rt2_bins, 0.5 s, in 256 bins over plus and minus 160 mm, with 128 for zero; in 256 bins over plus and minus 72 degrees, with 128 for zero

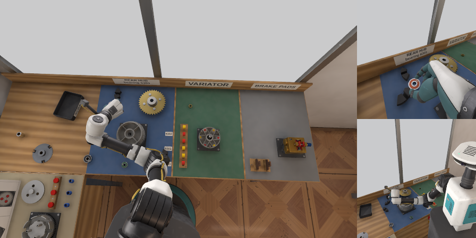R 439 -519 87, 49 -26 -83, -46 -89 0, 19, tips 15 23 124, 15 69 126, 7 45 63, -10 43 55, -22 42 51. Base. Camera -32 -264 1074, 12 -30 -95, -92 -38 1

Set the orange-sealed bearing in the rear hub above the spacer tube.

0 49 179 143 131 133 148 245 128 128 128 128 128 128 128 128 128 128 128 128 128 128 128 128 128 128
